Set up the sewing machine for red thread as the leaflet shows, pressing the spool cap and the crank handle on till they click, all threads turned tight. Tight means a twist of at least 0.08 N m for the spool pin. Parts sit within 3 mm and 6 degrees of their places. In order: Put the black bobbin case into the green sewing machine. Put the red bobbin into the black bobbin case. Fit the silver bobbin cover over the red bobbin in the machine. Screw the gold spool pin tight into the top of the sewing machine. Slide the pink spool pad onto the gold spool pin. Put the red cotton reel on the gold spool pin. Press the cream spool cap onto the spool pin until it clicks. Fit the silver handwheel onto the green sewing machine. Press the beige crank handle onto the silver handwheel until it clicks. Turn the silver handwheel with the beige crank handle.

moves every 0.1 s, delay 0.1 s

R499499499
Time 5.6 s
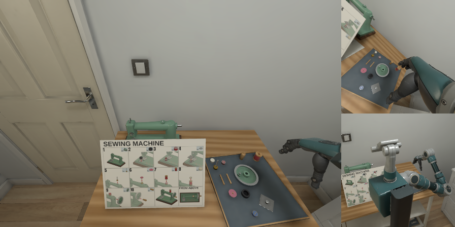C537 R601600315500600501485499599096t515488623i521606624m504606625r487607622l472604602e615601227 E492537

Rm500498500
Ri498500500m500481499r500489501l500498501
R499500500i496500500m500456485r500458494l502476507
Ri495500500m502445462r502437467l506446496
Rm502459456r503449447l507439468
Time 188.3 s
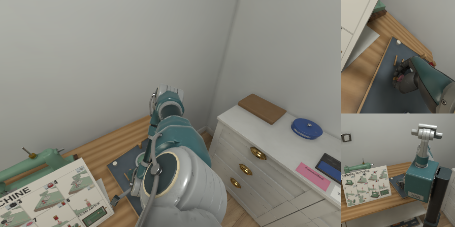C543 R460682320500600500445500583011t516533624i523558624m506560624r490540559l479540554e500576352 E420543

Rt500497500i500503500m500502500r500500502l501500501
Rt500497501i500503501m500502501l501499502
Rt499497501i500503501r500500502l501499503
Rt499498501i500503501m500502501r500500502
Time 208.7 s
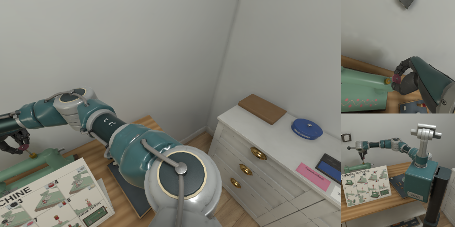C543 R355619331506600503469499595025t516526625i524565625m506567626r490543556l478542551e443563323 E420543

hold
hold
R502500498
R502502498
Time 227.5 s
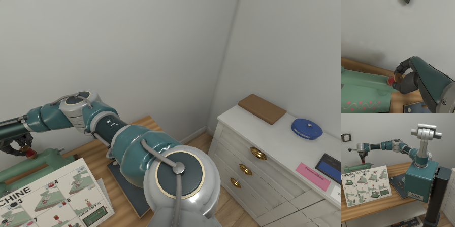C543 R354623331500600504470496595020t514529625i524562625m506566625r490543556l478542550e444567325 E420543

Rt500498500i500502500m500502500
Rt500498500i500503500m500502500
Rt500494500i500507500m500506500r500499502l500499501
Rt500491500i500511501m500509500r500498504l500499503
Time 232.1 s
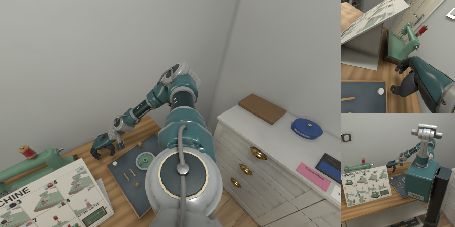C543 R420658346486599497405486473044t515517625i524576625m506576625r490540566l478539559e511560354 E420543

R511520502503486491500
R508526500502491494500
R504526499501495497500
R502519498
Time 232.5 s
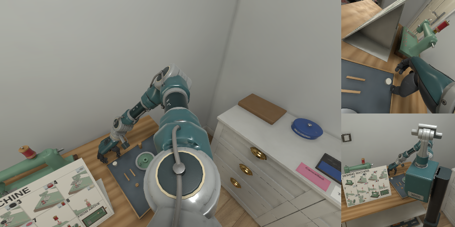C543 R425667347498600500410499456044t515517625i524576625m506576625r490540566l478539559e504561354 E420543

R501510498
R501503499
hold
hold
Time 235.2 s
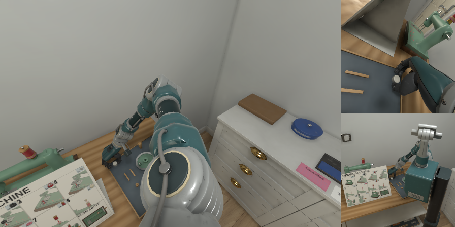C543 R425682347500600500411500455026t515526624i524568626m507567625r490541566l479539559e497570353 E420543

Rt500504500i500494500m500496500
Ri500494500m500495500
Rt499499500i500493500m500501500
R502501500i500493500
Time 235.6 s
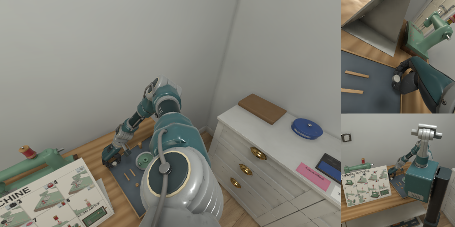C543 R425682347500600500411500455019t516529625i524562626m507564626r490541566l479539559e497570353 E420543

Rt500503499i499497499m499498499
Rt501512497i498495497m499494498r500500499l500500499
Rt502519495i498492496m499490497r500500497l500500497
Rt503522493i498490496m500490496
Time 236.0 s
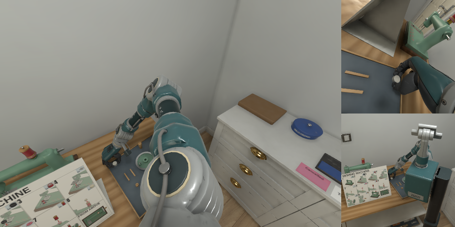C543 R425682347500600500411500455018t515529624i524560626m506563625r490541566l479539559e497570353 E420543

Rr500500497
Rt502520494m500490496r500500497l501501498
Rl501501498
Rr500500497l501501498
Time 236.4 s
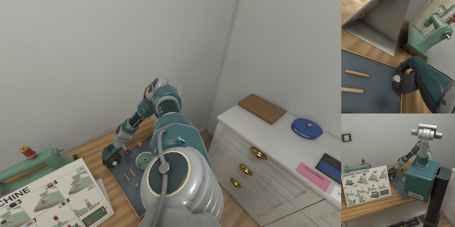C543 R425682347500600500411500455015t516531624i524559625m506563625r490540562l479539556e496570353 E420543

R501499499r500500497l500500498
R501490499500500500500
R500480498500501501500t501517495i498492498m499491497r500501497l500500498
R494472497499506503500t501514496i499493498m500492497l500501498
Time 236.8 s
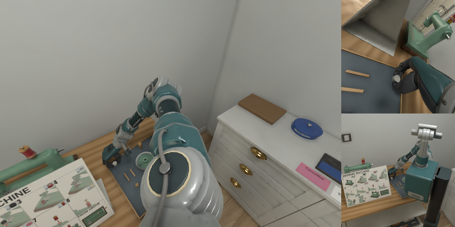C543 R426681347500600500411500455015t516531624i524559625m506563625r490540559l479540553e497569353 E420543

R487469497498511505500m500492497
R483472497498515506500r500501499
R481477496498517507500l500501499
R479479495498517507500
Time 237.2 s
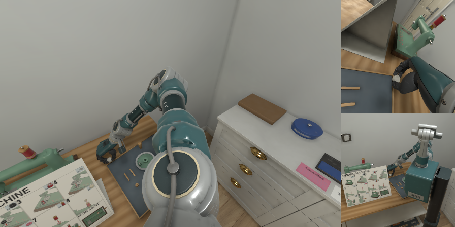C543 R420669346494600498405494468016t516530624i524559626m506563625r490542557l479541552e502563354 E420543

R478478494498517507500i498494498r499501499
R475475494498517506500
R474473493498517506500
R472471493498518506500t501516495i499493497m499491496
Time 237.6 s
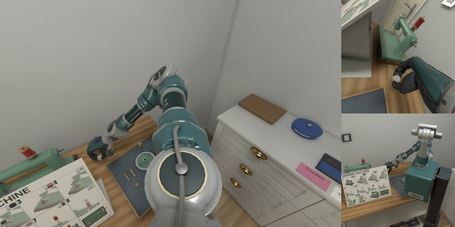C543 R410660344484599498402484493016t516530624i524559626m506563625r490543556l478542551e501560354 E420543

R472472493497518505500t501518494i499492497m499490496e488492499
R470470494497518504500t501520493i498491497m499489495e488495498
R469469493498518503500t501517495i498493498m500491497e487499499
R468467493498518502500
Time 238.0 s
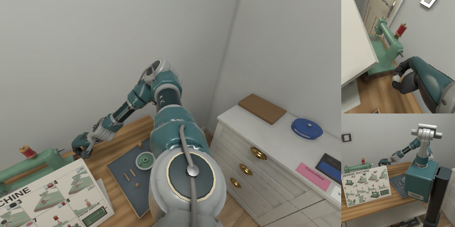C543 R399650342476597499404477517015t516531624i524559625m506563625r490543556l478542551e496556354 E420543

R468467493498518500500t501516495m500490496
R466466494499518499500t501517494i498491497
R466467494499518499500t501518494m500489495e472501493
R468468495499518498500e471502491
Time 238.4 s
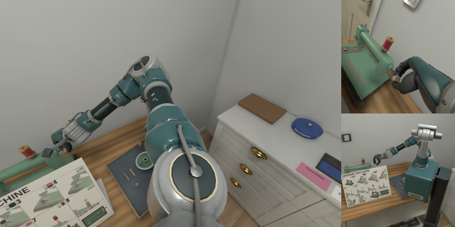C543 R383634340475597502414477545015t515531624i524559625m506563625r490543556l478542551e485552351 E420543

R472471496499518496500t501519494
R471469494499518496500
R472471493499518495500
R475474493498518495500
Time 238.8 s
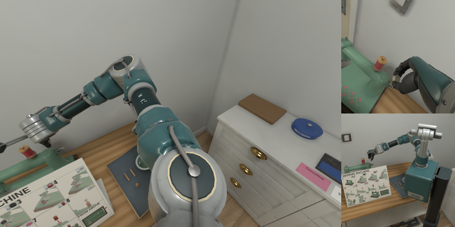C543 R370621338481598506428482567015t515531624i524559625m506563625r490543556l478542551e471550346 E420543

R478475492498517495500
R481477491497517494500t500516495i499493498m500490496
R482479490496517494500t500514496i499494498m500491497
R484483488496517494500
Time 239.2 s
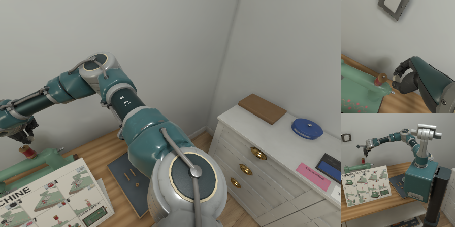C543 R362612336489599506444489582015t515531624i524559625m506563625r490543556l478542551e457546337 E420543

R486488488497516493500m499491496e469496469
R490501490497512495500
R494512494498508497500t501514496
R499516498
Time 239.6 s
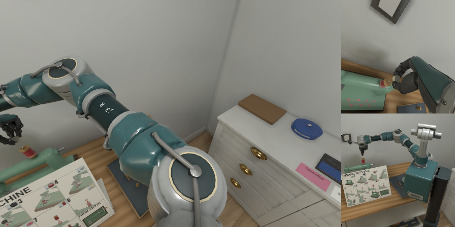C543 R355608331500600500466500594016t515530624i524559625m506562625r490543556l478542551e445545326 E420543

R500510499
R501504499
hold
hold
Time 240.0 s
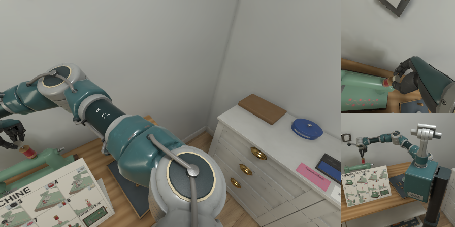C543 R354613331502600499470501595016t515530624i524559625m506562625r490543556l478542551e443548323 E420543

Rt501516495
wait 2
R502500499500500499500t501517495i499493498m500490496
R502503498499500496500
R501505498499500496500
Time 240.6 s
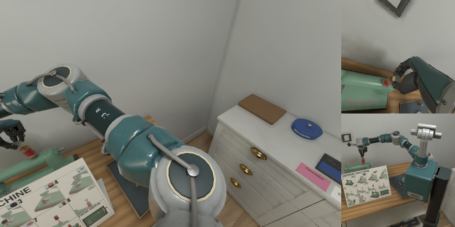C543 R354613331502600500469501595015t515530624i524559625m506562625r490543556l478542551e443548323 E420543

R501505498500500497500t501518494
R501504499t501519494
R502504499i498493497m500489495
R502505499500500500500i498492497
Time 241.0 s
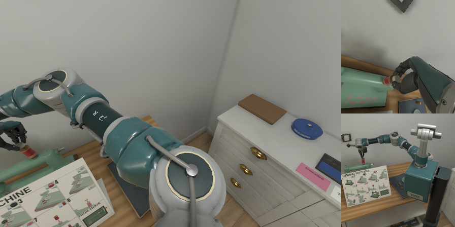C543 R355615331507600499470503595015t515531624i524559626m506562625r490543556l478542551e441549321 E420543

R501505499t502520493
R501505499500500499500
R501505498
R501505498
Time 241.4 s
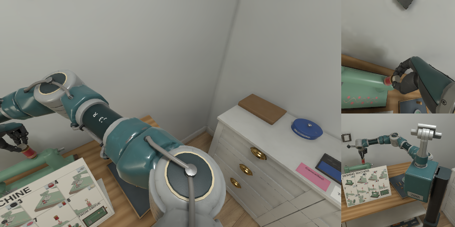C543 R355617331507600499470504595015t515530624i524558625m507562625r490543556l478542551e440551321 E420543

R501505499
R501506499
hold
R501500499
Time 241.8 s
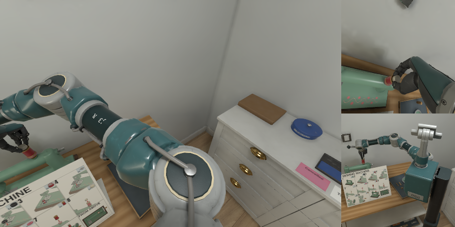C543 R354619331507600499470503595015t515530624i524558625m507562625r490543556l478542551e439552321 E420543

hold
hold
hold
hold
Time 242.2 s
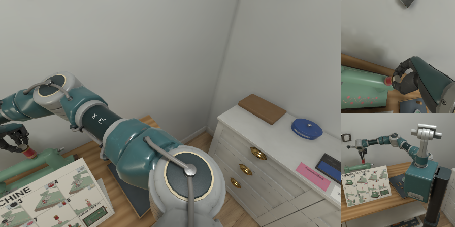C543 R354618331508600499470504595015t515530624i524558625m507562625r490543556l478542551e440552321 E420543

hold
R502500498
R502501498
R502502498
R502503498
hold
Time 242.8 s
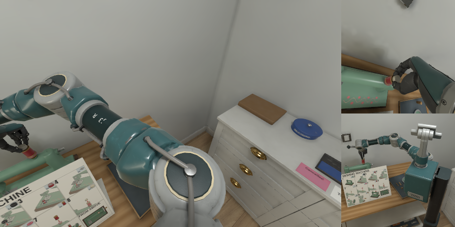C543 R355618331508600499470504595015t515530624i524558625m507562625r490543556l478542551e440552321 E420543

R501504499
R501505498
R502505498
R502506498
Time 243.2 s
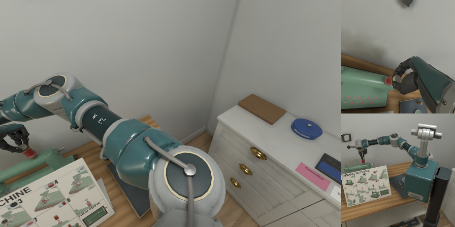C543 R354619331508600499470503595015t515531624i524558625m506562624r490543556l478542551e440552321 E420543

hold
R502507498
R501508498
Rt503520493i498494498
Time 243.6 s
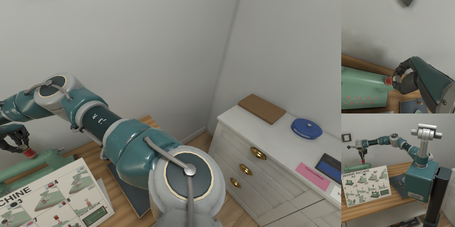C543 R354619331507600499470503595015t515530624i524557625m506562624r490543556l478542551e439552321 E420543

R502509498499500499500
hold
hold
R501500499
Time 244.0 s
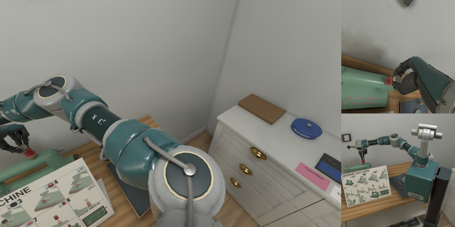C543 R354619331507600499470504595015t515530624i524557625m506561624r490543556l478542551e439553321 E420543

hold
R501500499500500500500
hold
hold
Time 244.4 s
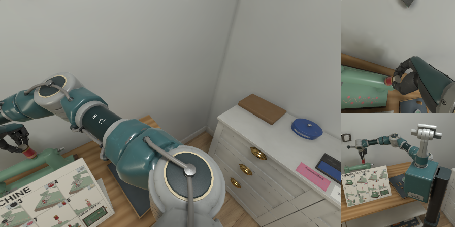C543 R354619331508600498470504595015t515530624i523558625m506562624r490543556l478542551e440552321 E420543

hold
R502501498t501511497i500497499m500495498
Rt499500500i500499500m500499500
Rt500499500i500501500m500501500
Rt500499500i499502500m500502500
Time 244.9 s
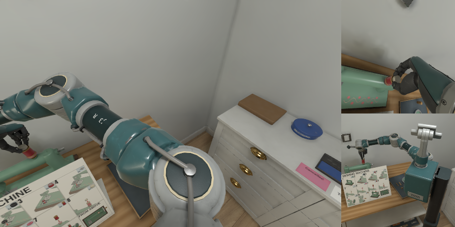C543 R354619331508600498470504595016t515529624i524558625m507562624r490543556l478542551e440552321 E420543

Rt500499500i500503500m500502500
Rt500498500i500503500m500503500
Rt500492500i500513500m500509501r500500503l500499503
Rt500494500i500515500m500511501r500499504
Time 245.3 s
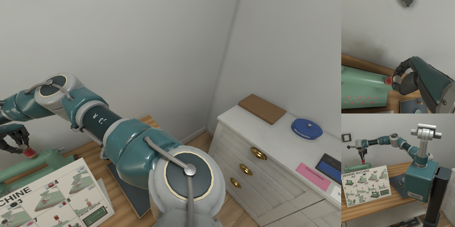C543 R355619331508600498470504595022t515526624i523561625m506565624r490543556l478542551e440552321 E420543

Rt500497500m500512502r500498507l501498506
Ri500503500m500502500l500499504
Ri500498500m500498500r500501503l500500503
Rr500500502l500500502
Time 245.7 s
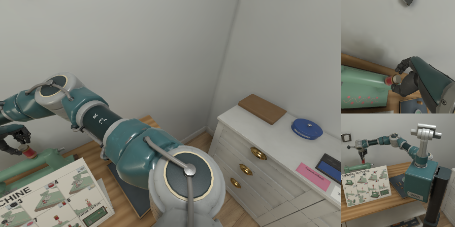C543 R355619331508600498470504595038t515522624i523574625m506575625r490541563l478540557e440552321 E420543

Rm500498500r500500502
hold
Rl501500501
R501493499t500497500i500503500m500502500r500499501
R501483498
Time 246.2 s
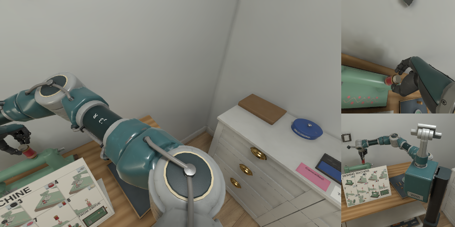C543 R355619331508600498470504595035t515522624i523572625m506572625r490541565l478540559e440552321 E420543

R509479502501498501500l500499501
R523483509502494502500
R538493517503491503500
R547505519503490504500e548495542
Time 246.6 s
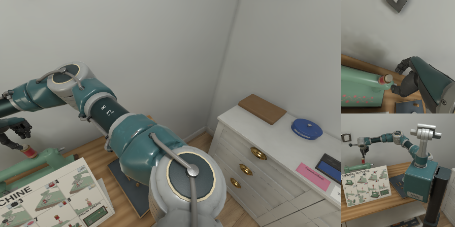C543 R361612334506600501464501593040t515519624i523575625m506574625r490540566l478539560e446548327 E420543

R550514517502491504500
R550518514501493503500
R549520512501495503500
R550522511500496503500
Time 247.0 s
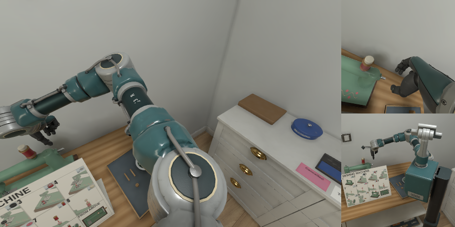C543 R381618341499600504453496588041t515519624i523575625m506574625r490540566l478539560e466548343 E420543

R550522510499497502500e549508519
R550523509498499502500
R549523507498500502500
R550524506
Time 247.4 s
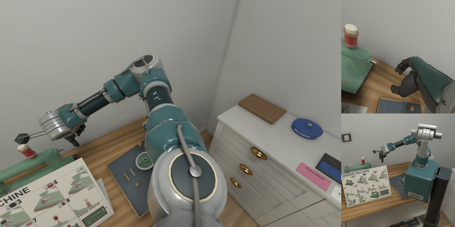C543 R401628346495600503451495587041t515519624i523575625m506574625r490540566l478539560e487552352 E420543

R550523505498500501500
R550523504498501501500
R550523503498502500500
R550523502
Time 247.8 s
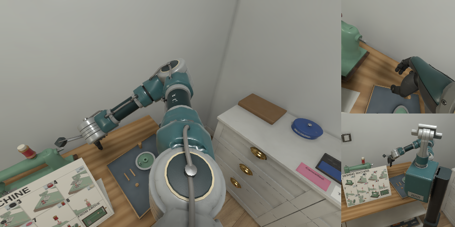C543 R422638349494600501452496587041t515519624i523575625m506574625r490540566l478539560e506557354 E420543

R550523502499502500500
R550523502499502499500
R550523502499502498500
R550523502500502498500e528494494
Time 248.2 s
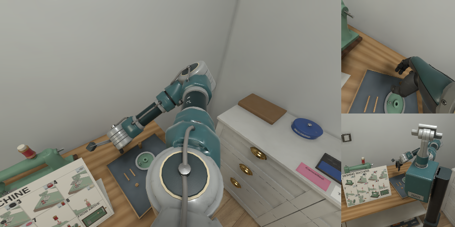C543 R440647350495600499454498589041t515519624i523575625m506574625r490540566l478539560e523559353 E420543

R548525502501501498500e521491495
R546527502501500497500e513492496
R536530502501500497500e500496500
R522531501500500498500e483501505
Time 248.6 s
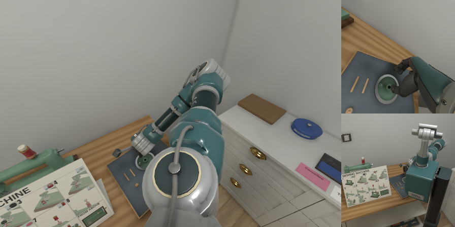C543 R461658351498600500455499589041t515519624i523575625m506574625r490540566l478539560e532556351 E420543

R508527499e477505506
R502518499e482506505
R500509499e491504502
Re496502501
